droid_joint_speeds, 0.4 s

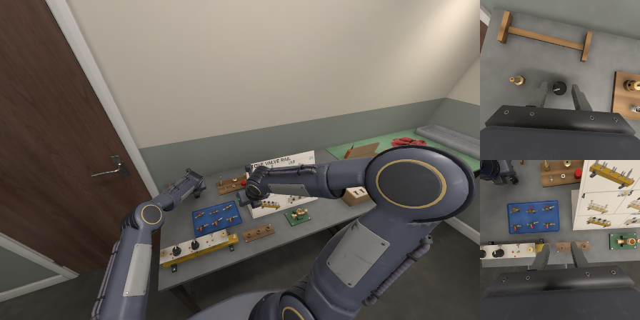R joints -10 9 -1 123 -40 35 35, 425 -202 245, 36 0 -93, 1 -100 0, 42. L joints -10 87 21 37 -66 49 51, 737 3 44, 45 4 -89, 10 -99 0, 47. Torso joints 572. Base. Head -20 39. Camera 54 -30 797, 73 -27 -63, -34 -94 0

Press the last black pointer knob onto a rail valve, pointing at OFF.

[0.00, -0.02, 0.01, -0.01, 0.02, 0.03, -0.02, 0.62, 0.03, 0.09, 0.04, -0.03, -0.09, -0.04, 0.04, 0.57, -0.008, 0.000, 0.000, 0.000, 0.00, 0.00]
